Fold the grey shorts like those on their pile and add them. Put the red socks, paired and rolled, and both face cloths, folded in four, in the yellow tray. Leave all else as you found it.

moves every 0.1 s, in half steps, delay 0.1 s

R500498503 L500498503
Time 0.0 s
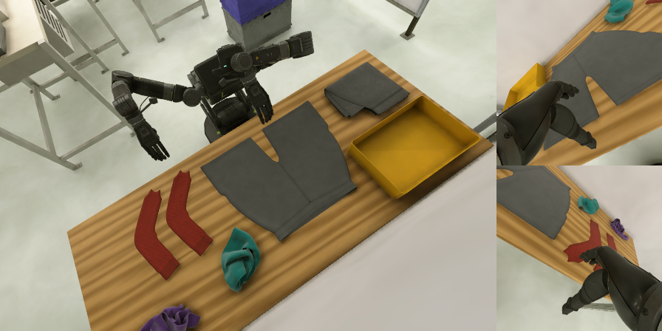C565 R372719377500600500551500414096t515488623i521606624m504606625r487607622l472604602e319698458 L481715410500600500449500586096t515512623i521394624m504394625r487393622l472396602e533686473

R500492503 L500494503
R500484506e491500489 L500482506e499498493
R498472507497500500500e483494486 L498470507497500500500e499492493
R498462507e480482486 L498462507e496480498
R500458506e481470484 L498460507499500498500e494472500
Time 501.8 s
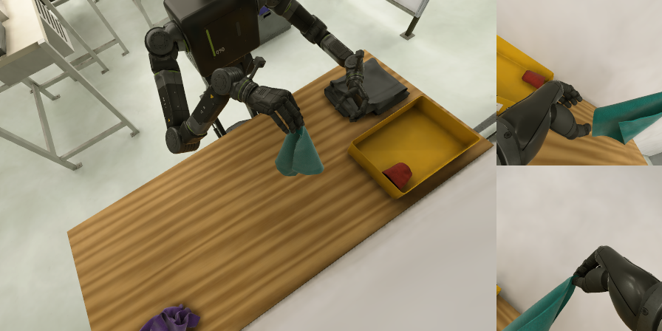C565 R515632338561565453551424461000t515539625i518552626m504551625r488547622l473549609e417674357 L567693387429512430430500571050t515486625i521420626m504420625r488420622l473418609e550697508

hold
hold
hold
hold
hold
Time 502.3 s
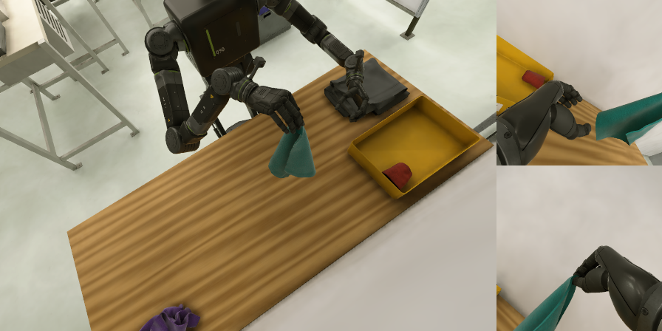C565 R515632338561564453551424461000t515539625i518552626m504551625r488547622l473549609e417674357 L567693387429512430430500571050t515486625i521420626m504420625r488420622l473418609e550697508

hold
hold
hold
hold
hold
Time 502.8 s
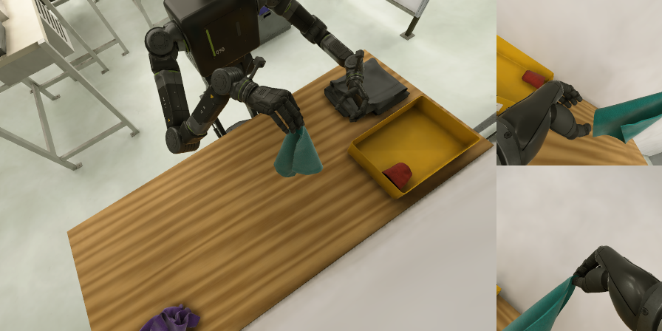C565 R515632338561564453551424461000t515539625i518552626m504551625r488547622l473549609e417674357 L567693387429512430430500571050t515486625i521420626m504420625r488420622l473418609e550697508

hold
hold
hold
hold
hold
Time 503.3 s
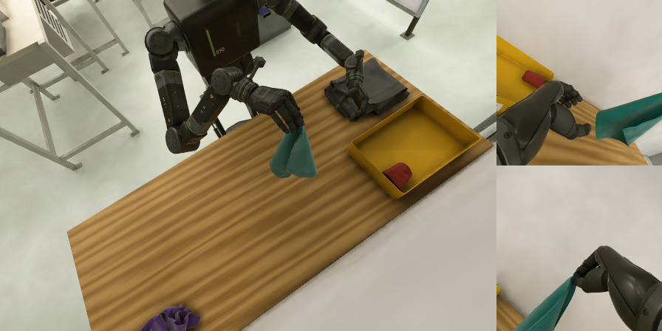C565 R515632338561564453551424461000t515539625i518552626m504551625r488547622l473549609e417674357 L567693387429512430430500571050t515486625i521420626m504420625r488420622l473418609e550697508

hold
hold
hold
hold
hold
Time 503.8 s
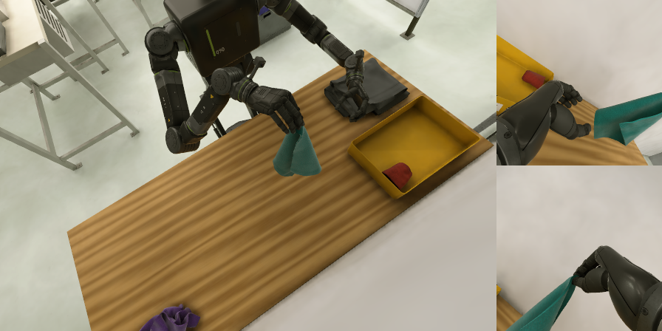C565 R515632338561564453551424461000t515539625i518552626m504551625r488547622l473549609e417674357 L567693387429512430430500571050t515486625i521420626m504420625r488420622l473418609e550697508

hold
hold
hold
hold
hold
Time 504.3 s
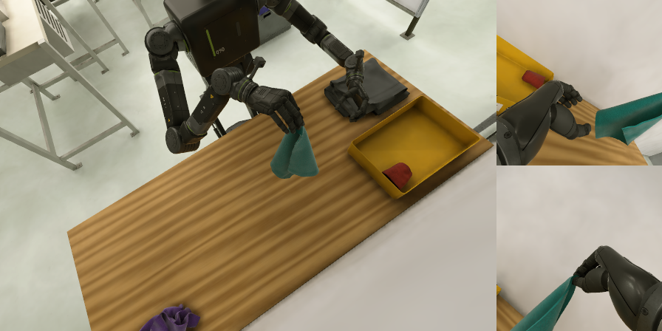C565 R515632338561564453551424461000t515539625i518552626m504551625r488547622l473549609e417674357 L567693387429512430430500571050t515486625i521420626m504420625r488420622l473418609e550697508

hold
hold
hold
hold
hold
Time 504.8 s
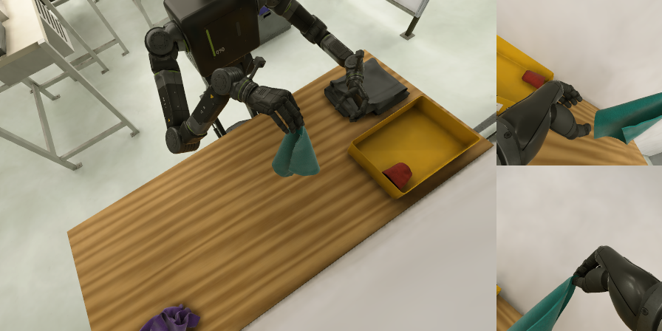C565 R515632338561565453551424461000t515539625i518552626m504551625r488547622l473549609e417674357 L567693387429512430430500571050t515486625i521420626m504420625r488420622l473418609e550697508

hold
hold
hold
hold
hold
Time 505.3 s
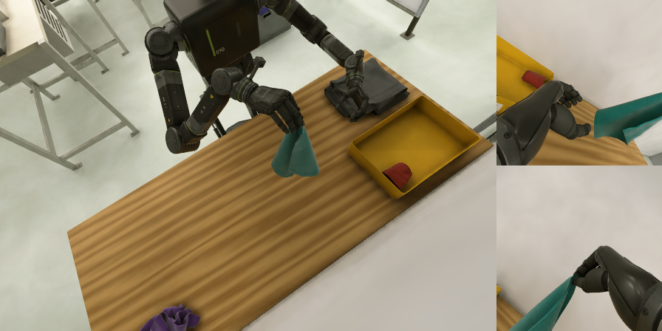C565 R515632338561564453551424461000t515539625i518552626m504551625r488547622l473549609e417674357 L567693387429512430430500571050t515486625i521420626m504420625r488420622l473418609e550697508

hold
hold
hold
hold
hold
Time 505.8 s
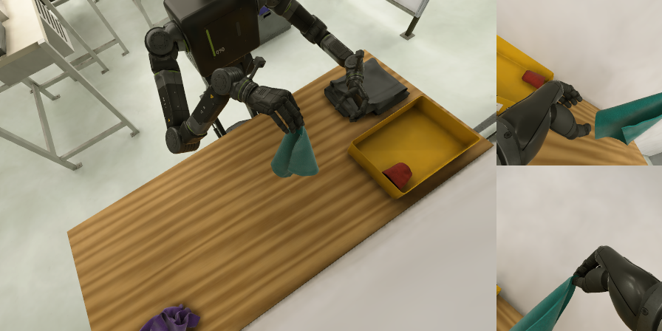C565 R515632338561564453551424461000t515539625i518552626m504551625r488547622l473549609e417674357 L567693387429512430430500571050t515486625i521420626m504420625r488420622l473418609e550697508

hold
hold
hold
hold
hold
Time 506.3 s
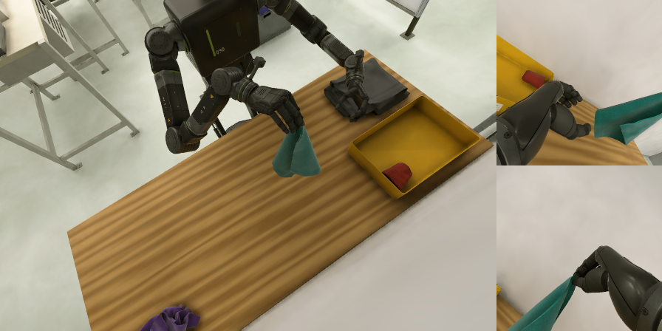C565 R515632338561564453551424461000t515539625i518552626m504551625r488547622l473549609e417674357 L567693387429512430430500571050t515486625i521420626m504420625r488420622l473418609e550697508

L472492489500502497500t500497500i500503500m500503500r500503500l500503500e508492501
L449486478500506497500t500494499m500502499
L443484473502506499500t500498500i500502500m500502500r500502500l500502500
L441484474503506497500t500495499i500502500m500502500l500501500
L441484474t500501500i500501500m500501500
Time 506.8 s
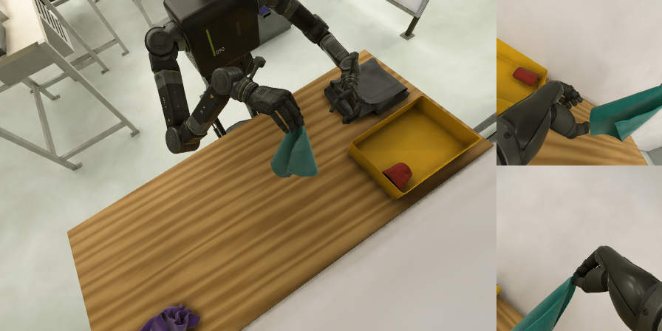C565 R515632338561564453551424461000t515539625i518552626m504551625r488547622l473549609e417674357 L555691381427514433433500574044t515482624i521423626m504423625r488423622l473421609e553694506

L441484474502504499500
L441484474502506499500
L441484474502506496500
L442484476502506496500
L446484477502506499500
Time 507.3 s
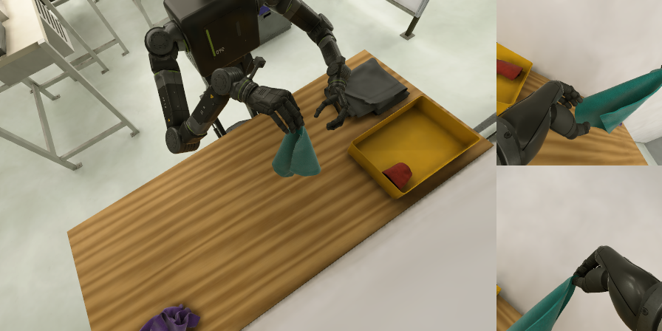C565 R515632338560565453551424461000t515539625i518552626m504551625r488547622l473549609e417674357 L540687374424517437436500577044t515483624i521424626m504424625r488423622l473421609e556693500

L467490486
L486494496
L496498501
hold
hold
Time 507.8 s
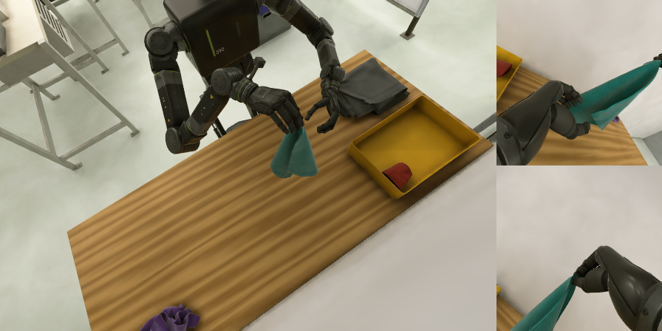C565 R515632338561564453551424461000t515539625i518552626m504551625r488547622l473549609e417674357 L536686372423517438437500578044t515483624i521424626m504424625r488423622l473421609e555694498

hold
hold
hold
hold
hold
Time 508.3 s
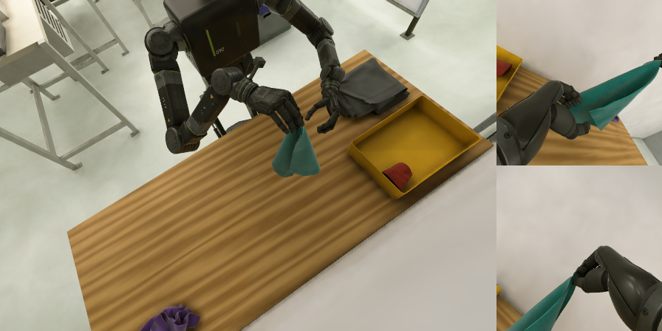C565 R515632337561565453551424461000t515539625i518552626m504551625r488547622l473549609e417674357 L536686372423517438437500578044t515483624i521424626m504424625r488423622l473421609e555694498

hold
hold
hold
hold
hold
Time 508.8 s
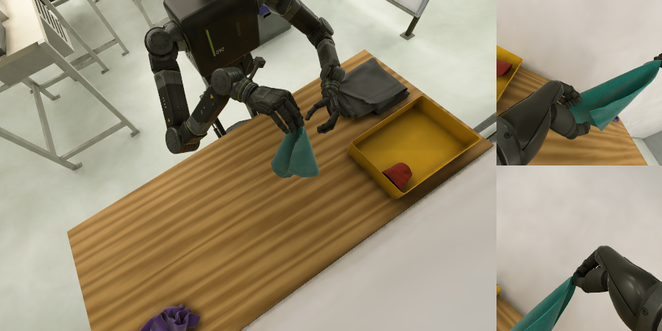C565 R515632337561565453551424461000t515539625i518552626m504551625r488547622l473549609e417674357 L536686372423517438437500578044t515483624i521424626m504424625r488423622l473421609e555694498

hold
hold
hold
hold
hold
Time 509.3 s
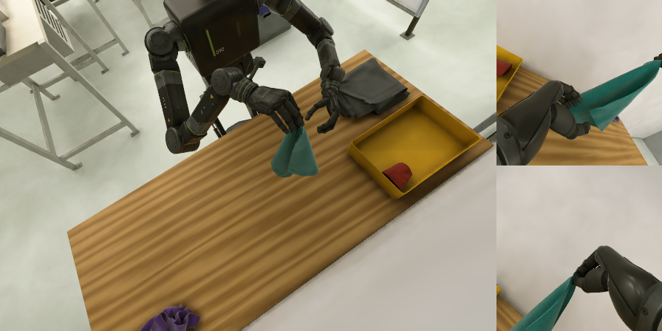C565 R515632337561565453551424461000t515539625i518552626m504551625r488547622l473549609e417674357 L536686372423517438437500578044t515483624i521424626m504424625r488423622l473421609e555694498

hold
hold
hold
hold
hold
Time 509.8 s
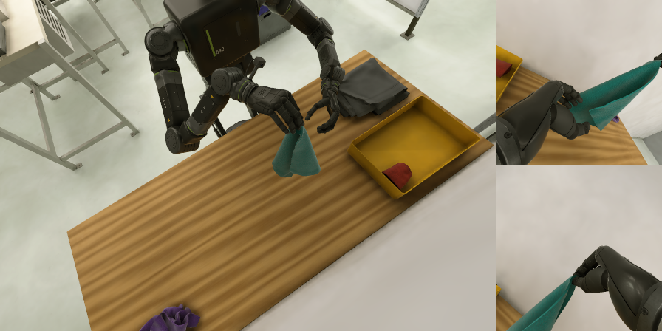C565 R515632337561565453551424461000t515539625i518552626m504551625r488547622l473549609e417674357 L536686372423517438437500578044t515483624i521424626m504424625r488423622l473421609e555694498

hold
hold
hold
hold
hold
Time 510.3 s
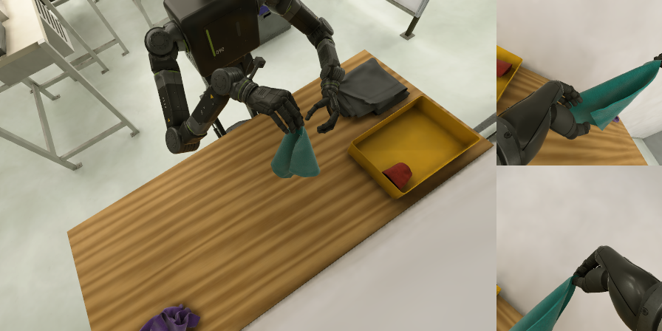C565 R515632337561564453551424461000t515539625i518552626m504551625r488547622l473549609e417674357 L536686372423517438437500578044t515483624i521424626m504424625r488423622l473421609e555694498

hold
hold
hold
hold
hold
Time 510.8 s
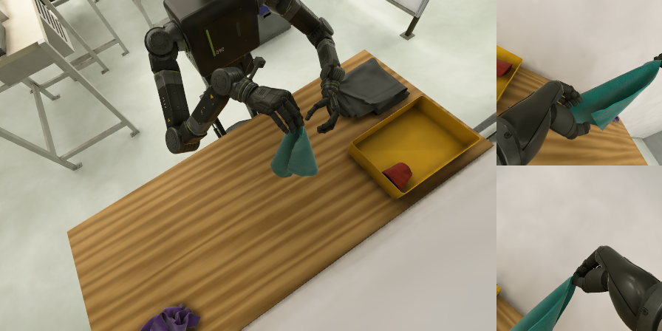C565 R515632337561565453551424461000t515539625i518552626m504551625r488547622l473549609e417674357 L536686372423517438437500578044t515483624i521424626m504424625r488423622l473421609e555694498

hold
hold
hold
hold
hold
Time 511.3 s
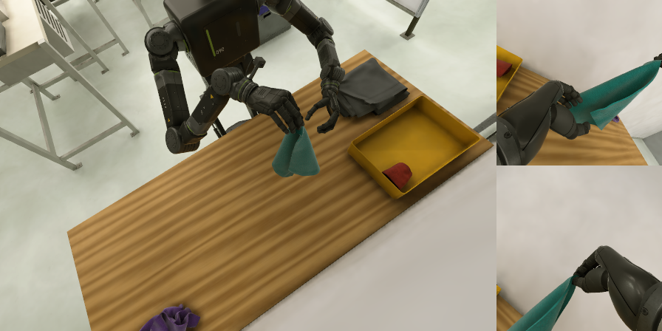C565 R515632337561565453551424461000t515539625i518552626m504551625r488547622l473549609e417674357 L536686372423517438437500578044t515483624i521424626m504424625r488423622l473421609e555694498

hold
hold
hold
hold
hold
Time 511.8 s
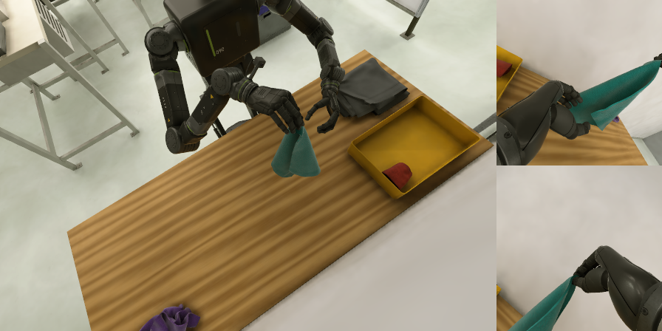C565 R515632337561565453551424461000t515539625i518552626m504551625r488547622l473549609e417674357 L536686372423517438437500578044t515483624i521424626m504424625r488423622l473421609e555694498

hold
hold
hold
hold
hold
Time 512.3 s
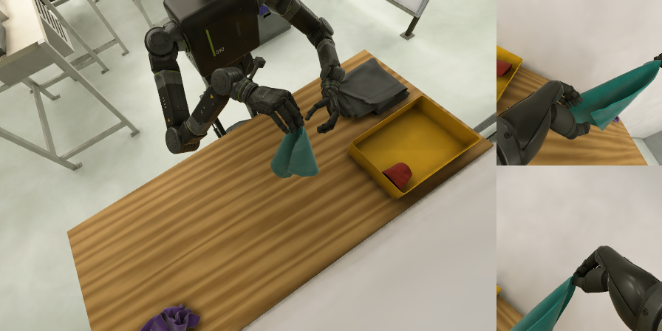C565 R515632337561564453551424461000t515539625i518552626m504551625r488547622l473549609e417674357 L536686372423517438437500578044t515483624i521424626m504424625r488423622l473421609e555694498

hold
hold
hold
hold
hold
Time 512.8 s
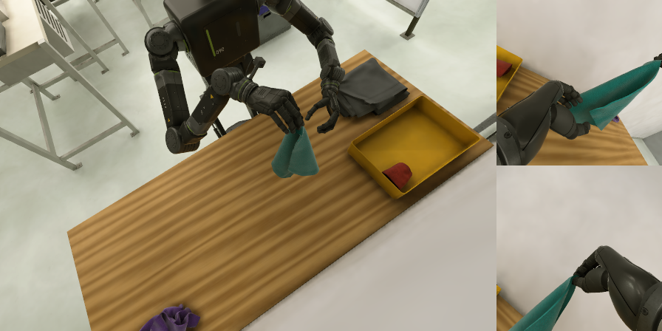C565 R515632337561565453551424461000t515539625i518552626m504551625r488547622l473549609e417674357 L536686372423517438437500578044t515483624i521424626m504424625r488423622l473421609e555694498

hold
hold
hold
hold
hold
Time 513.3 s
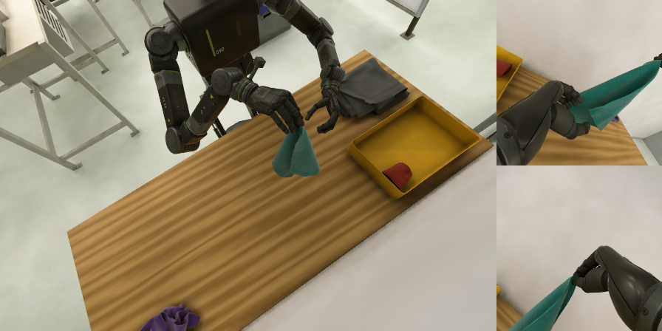C565 R515632337561564453551424461000t515539625i518552626m504551625r488547622l473549609e417674357 L536686372423517438437500578044t515483624i521424626m504424625r488423622l473421609e555694498

L494496490502506496500t500496500i500504500m500503500r500504500l500504500
L489496478503510495500t500495500i500505500m500504500r500505500l500505500
L488496473503512495500i500505500m500504500r500505500l500505500
L485496473502512496500t500498500i500502500m499500500
L484494475502512496500t500491499i500505499m500502500
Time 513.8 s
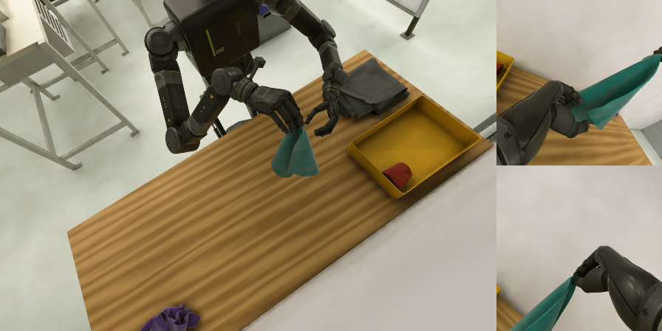C565 R515632337560565453551424461000t515539625i518552626m504551625r488547622l473549609e417674357 L533686366418521446445500584035t515478624i521429626m504427625r488428622l473427609e557693490

L483496477503512495500t500499500i500502500m500500501
L482496479503514495500t500493499i500504499m500503500
L479496478503514495500t500503500i500498500m500501500
L477496483503510495500
L474498485502508496500
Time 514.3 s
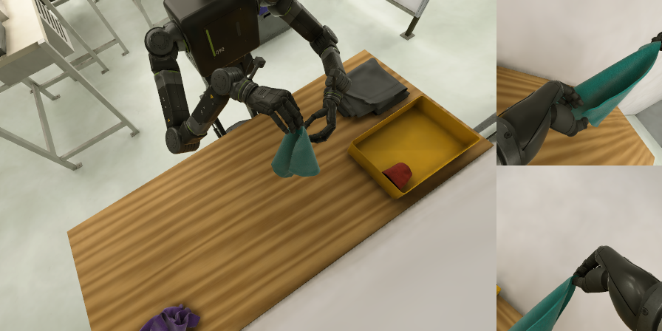C565 R515632337561565453551424461000t515539625i518552626m504551625r488547622l473549609e417674357 L528686361414526456455500589030t515475624i521431625m504429625r488429622l473427609e558692481

L476500487502506496500
L474502488502506496500
L472504489502504496500
L472506489502504496500
L474506491502504496500e500496484
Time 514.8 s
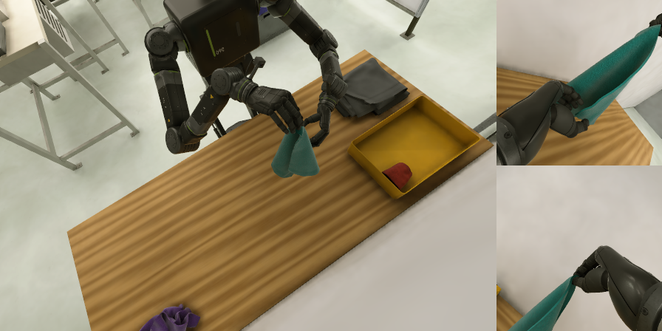C565 R515632337561564453551424461000t515539625i518552626m504551625r488547622l473549609e417674357 L521687358413530462460500592032t515476624i521430625m504429625r488429622l473427609e556693475

L475506495500504497500
L485502497
L494500500500502500500
L498498501
hold
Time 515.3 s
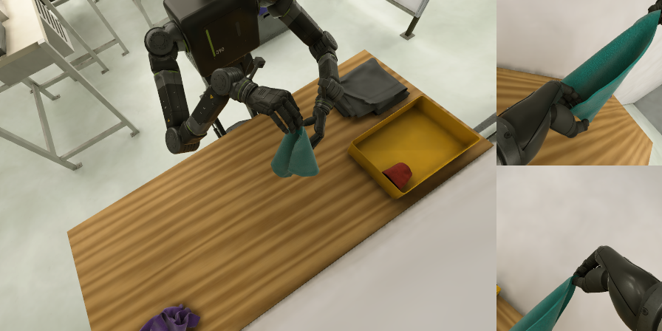C565 R515632337561564453551424461000t515539625i518552626m504551625r488547622l473549609e417674357 L518689357412531464462500592032t515476624i521430625m504429625r488429622l473427609e556692474

hold
hold
hold
hold
hold
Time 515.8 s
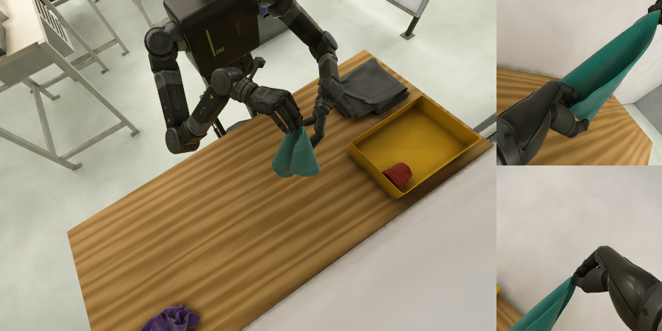C565 R515632337561564453551424461000t515539625i518552626m504551625r488547622l473549609e417674357 L518688357412530464462500592032t515476624i521430625m504429625r488429622l473427609e556692474

hold
hold
hold
Lt500496500i500504500m500505500r500505500l500505500
hold
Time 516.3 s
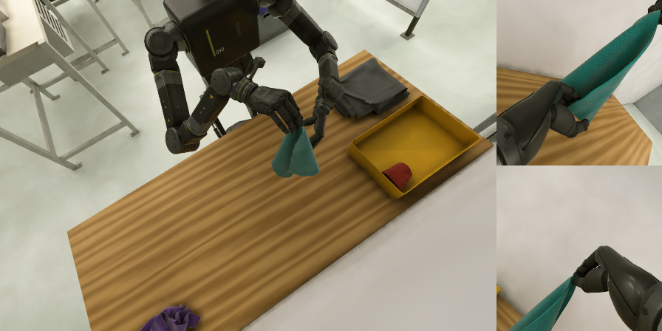C565 R515632337561564453551424461000t515539625i518552626m504551625r488547622l473549609e417674357 L518688357412530464462500592030t515476624i521431625m504430625r488430622l473428609e556692474

Lm500505500r500505500l500505500
Lt500497500i500504500m500505500r500505500l500505500
Lm500505500r500505500l500505500
Lt500497500i500504500m500505500r500505500l500505500
Lt500497500i500504500m500505500r500505500l500505500
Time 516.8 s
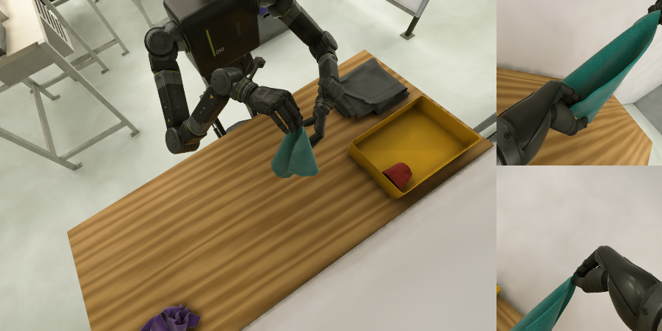C565 R515632337561564453551424461000t515539625i518552626m504551625r488547622l473549609e417674357 L518688357412530464462500592018t515471624i521437625m504439625r488438622l472437609e556692474

Lt500497500i500504500m500505500r500505500l500505500
Lt500497500i500504500m500505500r500505500l500505500
Lt500497500i500504500m500505500r500505500l500505500
Lt500496500i500504500m500505500r500505500l500505500
Lt500496500i500504500m500505500r500505500l500506500
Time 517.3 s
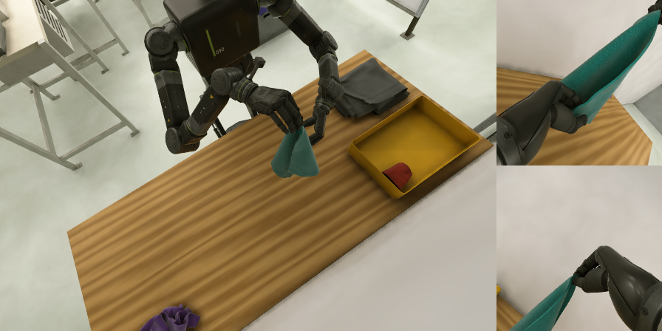C565 R515632337561564453551424461000t515539625i518552626m504551625r488547622l473549609e417674357 L518688357412530464462500592005t516466624i521444625m504447626r488447622l472445609e556692474

Lt499496500i500504500m500506500r500505500l500506500
Lt499496500i500505500m500506499r500505500l501505500
Lt500495500i500505500m500504499r500504500
Lt500494500i500506499m500503499
Li500506498
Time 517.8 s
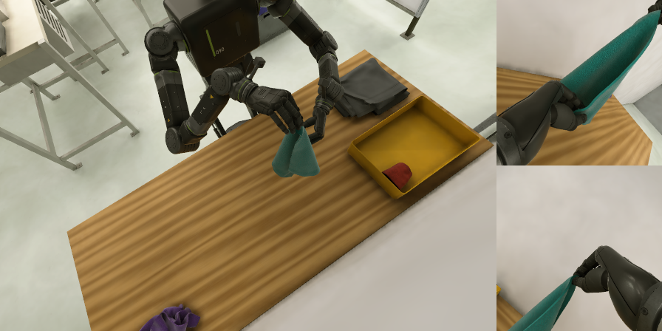C565 R515632337561564453551424461000t515539625i518552626m504551625r488547622l473549609e417674357 L518688357412530464462500592000t515464626i521448626m504450627r488453622l473451609e556692474

Lt501487496i500507498m501506498
Lt502477491i499512495m501508496
Lt503470486i498516493m501510494
Lt503470487
hold
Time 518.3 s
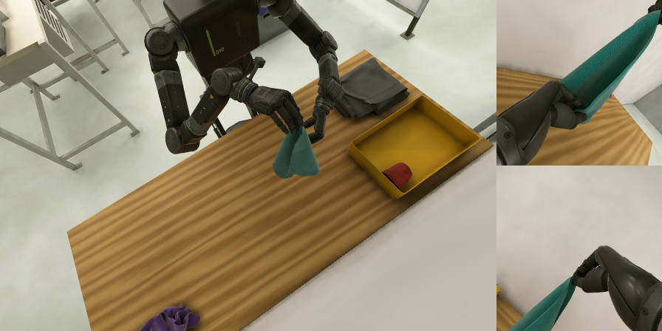C565 R515632337561564453551424461000t515539625i518552626m504551625r488547622l473549609e417674357 L518688357412530464462500592000t516462625i522450626m503452626r488453622l473451609e556692474

Lm502509496
hold
hold
hold
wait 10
R492498499 L506494508498500491500
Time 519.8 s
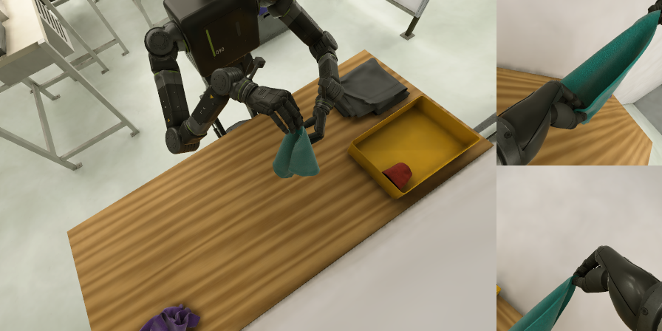C565 R515632337561564453551424461000t515539625i518552626m504551625r488547622l473549609e417674357 L518688357412531463462500592000t516462625i522450626m502453626r488453622l473451609e556692474

R485500497 L514490514493500482500
R480502496 L517488517490500479500
R482502497 L514490517492500481500
R482502497501500502500 L514488514492500481500
R482504497 L516488513492500481500
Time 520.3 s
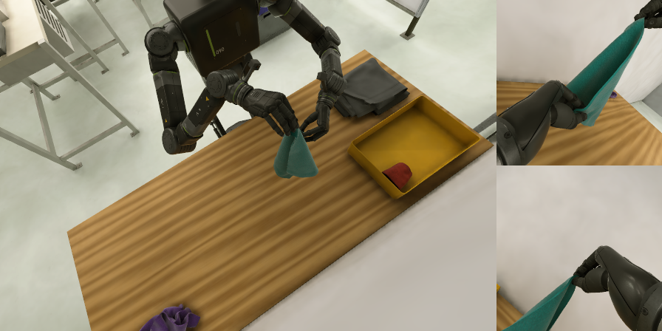C565 R510633336560565454552424460000t515539625i518552626m504551625r488547622l473549609e413675356 L523686361419544460463515592000t516462625i522450626m502453626r488453622l473451609e560690478

R482504497 L516486513493500480500
R482504497 L514486514493500480500
R482506497501500502500 L514486514492500481500
R483506499 L514486514492500481500
R485506497 L514484514492500481500
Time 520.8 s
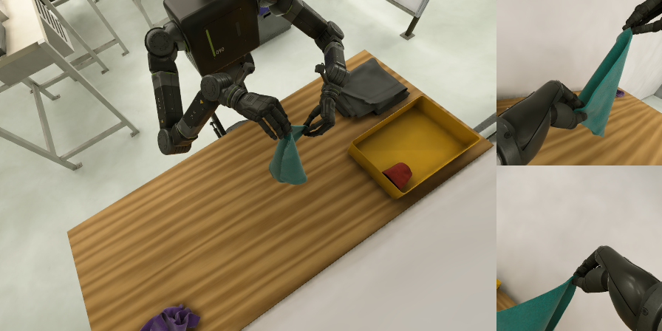C565 R506636335560566454552425460000t515539625i518552626m504551625r488547622l473549609e408676357 L528683364429555457467528590000t516462625i522450626m502453626r488453622l473451609e563686481

R485508497 L513484512492500481500
R483508499 L513484512492500481500
R484508500501500502500 L513484512492500481500
R484510500 L513482512492500478500
R484510500 L512482511493500480500
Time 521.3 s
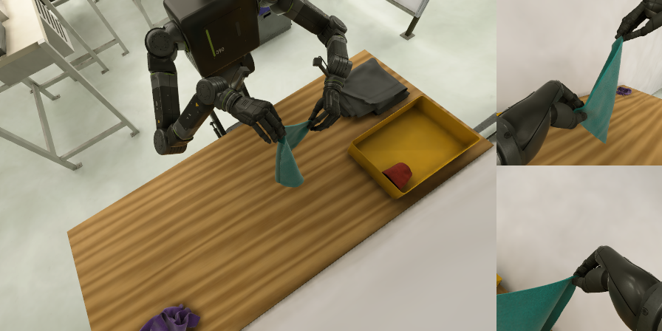C565 R503638334559566454553425459000t515539625i518552626m504551625r488547622l473549609e403677358 L532680366439563452472539588000t516462625i522449626m502453626r488453622l473451609e566683485

R484510500 L512482511492500481500
R484510500500500503500 L512480511492500481500
R486512502 L511480509494496481500
R486512502 L511480509494490481500
R486512502 L509480511496488483500
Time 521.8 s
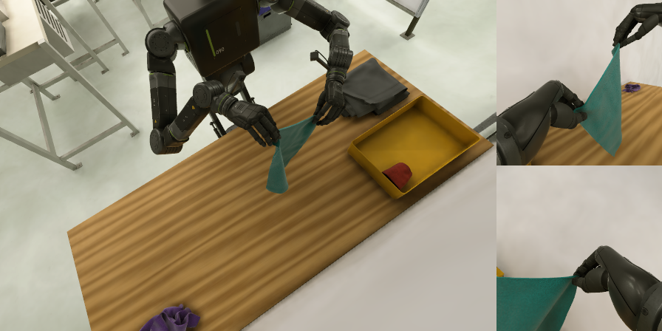C565 R499642334558567454554426459000t515539625i518552626m504551625r488547622l473549609e398679359 L537676369453570446477549584000t516462625i522449626m502453626r488453622l473451609e568681488

R487512503501500502500 L508478509496490483500
R488514505 L508478509496490483500
R488514505 L509480508496488483500
R488514505501500502500 L508478506496488483500
R490514503 L505478506494490481500
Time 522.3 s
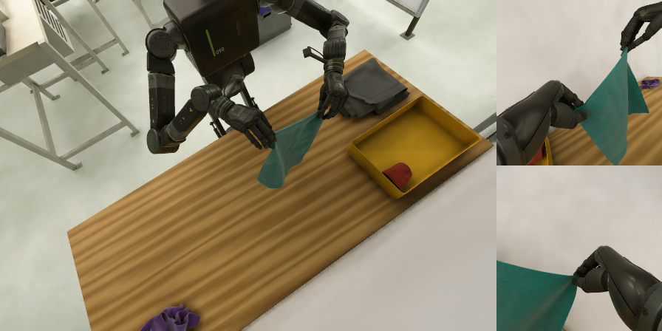C565 R496646335558568455554427459000t515539625i518552626m504551625r488547622l473549609e394681361 L540671370471574439477556580000t516461625i523449626m502453626r488453622l473451609e567681488

R490514503 L505478506494490481500
R490516506501500502500e480502504 L505478506497488481500
R490516506 L505476506497488481500
R491516505 L504476505496488483500
R492516506501500502500 L503478503496490483500
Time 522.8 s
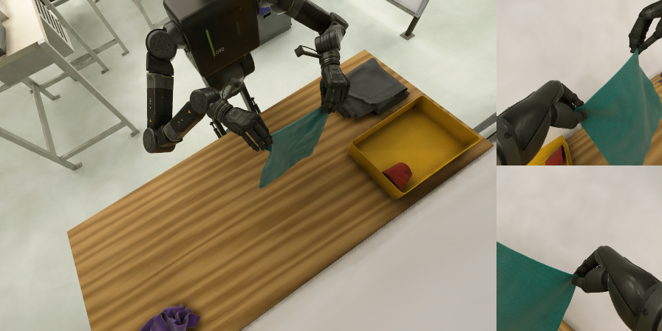C565 R494651336557569456555428458000t515539625i518552626m504551625r488547622l473549609e390682363 L543665371490575434479563575000t516461625i523449626m502453626r488453622l473451609e566682486

R494516508 L503478503494490481500
R495516510 L503478503494488481500
R497516508501498502500 L503478503496488483500
R495516507 L503476503497490481500
R495518507501500502500 L501478502496490483500
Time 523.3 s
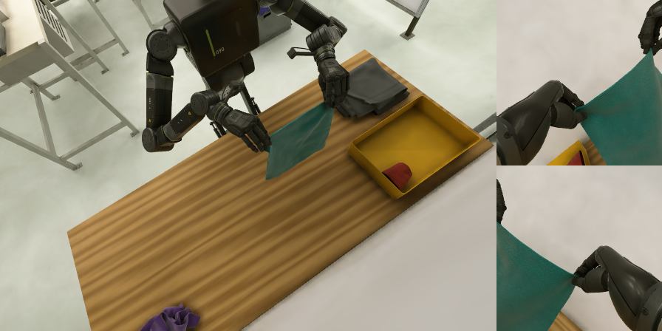C565 R493657338556571457556429458000t515539625i518552626m504551625r488547622l473549609e387685365 L545659372512572431484570570000t517461625i523449626m502453626r488453622l473451609e565683482

R497510505 L498486501497494490500
hold
hold
hold
hold
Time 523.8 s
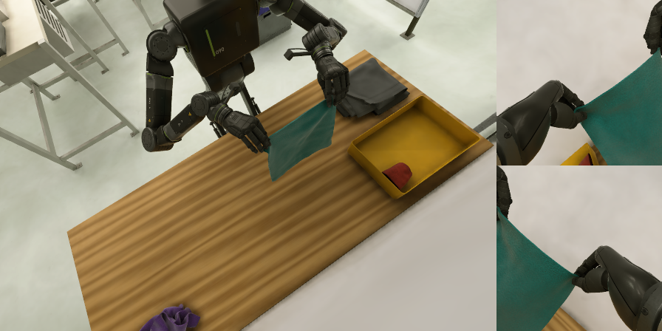C565 R493658338556571457556429457000t515539625i518552626m504551625r488547622l473549609e387685366 L545658372515571431485571569000t517461625i523449626m502453626r488453622l473451609e565684481

hold
R500498503 L501500502
hold
hold
hold
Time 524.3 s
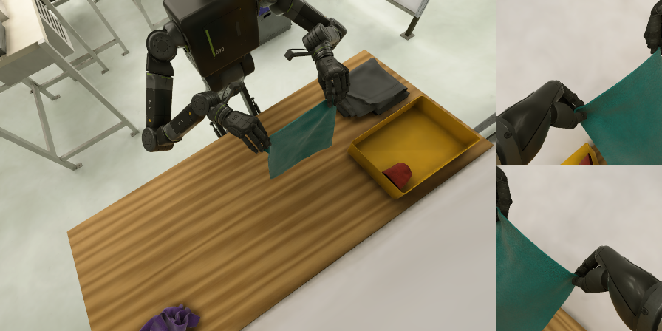C565 R493658338556571457556429457000t515539625i518552626m504551625r488547622l473549609e387685366 L545658372515571431485571569000t517461625i523449626m502453626r488453622l473451609e565684481

hold
hold
hold
hold
hold
